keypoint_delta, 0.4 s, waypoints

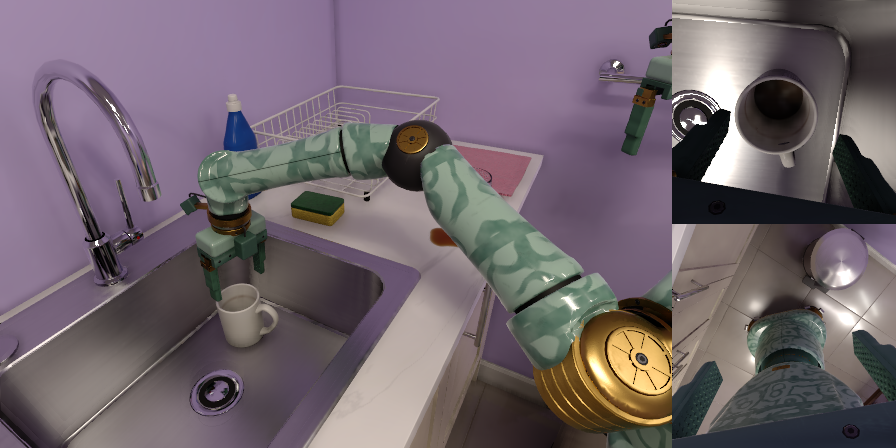R 487 254 602, 0 100 0, 97 0 23, 110. L -195 485 585, -7 100 4, 65 2 76, 87. Camera 1360, -2 54 84, 100 4 0

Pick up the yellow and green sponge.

R501500500499499500499499500 L567428521461495526473494516
